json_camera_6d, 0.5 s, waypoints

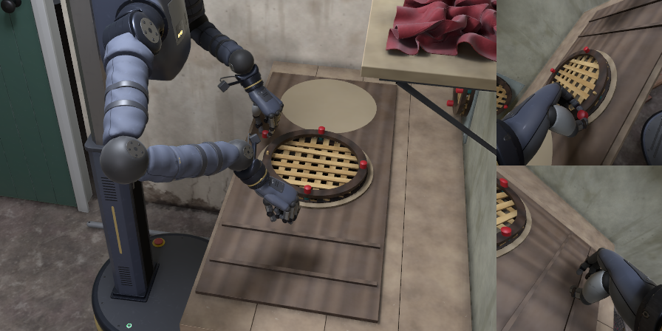R 83 130 1670, 1 77 63, 98 12 -16, 14, tips 15 26 124, 15 67 126, 6 43 74, -10 40 66, -21 39 60. L 52 -100 2019, 1 78 63, -76 -40 51, 7, tips 15 -31 124, 16 -60 125, 7 -45 63, -10 -42 56, -22 -41 51. Base. Camera 1285, -1 -77 -63
{"right": {"position": [0.083, 0.130, 1.670], "rotation": [0.203, -0.623, 0.755, 0.979, 0.122, -0.163], "gripper": 0.014, "thumb": [0.015, 0.026, 0.124], "index": [0.015, 0.067, 0.126], "middle": [0.006, 0.043, 0.074], "ring": [-0.010, 0.040, 0.066], "little": [-0.021, 0.039, 0.060]}, "left": {"position": [0.052, -0.100, 2.019], "rotation": [-0.646, 0.487, -0.588, -0.764, -0.401, 0.506], "gripper": 0.007, "thumb": [0.015, -0.031, 0.124], "index": [0.016, -0.060, 0.125], "middle": [0.007, -0.045, 0.063], "ring": [-0.010, -0.042, 0.056], "little": [-0.022, -0.041, 0.051]}, "base": [0.000, 0.000, 0.000]}

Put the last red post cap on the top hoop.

{"right": {"position": [0.084, 0.130, 1.670], "rotation": [0.203, -0.624, 0.755, 0.979, 0.122, -0.162], "gripper": 0.014, "thumb": [0.015, 0.027, 0.124], "index": [0.015, 0.067, 0.126], "middle": [0.006, 0.043, 0.074], "ring": [-0.010, 0.040, 0.065], "little": [-0.021, 0.039, 0.060]}, "left": {"position": [0.058, -0.067, 1.970], "rotation": [-0.669, 0.477, -0.569, -0.743, -0.419, 0.522], "gripper": 0.000, "thumb": [0.016, -0.041, 0.121], "index": [0.018, -0.050, 0.122], "middle": [0.007, -0.045, 0.063], "ring": [-0.011, -0.043, 0.055], "little": [-0.021, -0.041, 0.051]}, "base": [0.000, 0.000, 0.000]}
